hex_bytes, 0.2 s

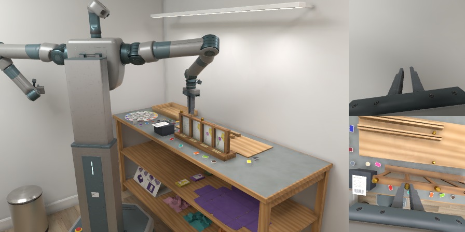R 102 560 1892, 0 100 0, 58 0 -82, 17. L -1056 415 2169, -36 -4 93, 93 1 36, 22. Base. Camera 774, -1 30 96, 100 2 0

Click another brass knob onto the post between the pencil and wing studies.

7F07F583A800800800FFF800800800800800800D48800800800
